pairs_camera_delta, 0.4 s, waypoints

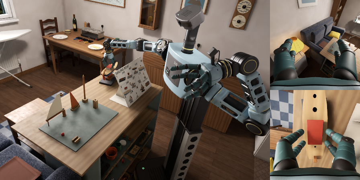R -237 -233 1741, -3 74 67, 94 24 -23, 55, tips 19 -36 131, 19 35 131, -19 35 131, -19 -35 131. L 155 -26 636, -96 28 1, -16 -56 81, 112, tips 19 66 131, 19 -66 131, -19 -66 131, -19 66 131. Base. Camera 924, 8 -84 -54

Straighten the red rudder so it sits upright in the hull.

R: position x=-29 y=+33 z=-74 rotation rx=+13.7 ry=+2.9 rz=-3.3 grip=-15 thumb thumb_x=+0 thumb_y=+6 thumb_z=+0 index index_x=+0 index_y=-9 index_z=+0 middle middle_x=+0 middle_y=-9 middle_z=+0 ring ring_x=+0 ring_y=+9 ring_z=+0 | L: position x=+0 y=+0 z=-1 rotation rx=+0.0 ry=+0.0 rz=+0.0 | base forward=+0 left=+0 turn_left=+0.0
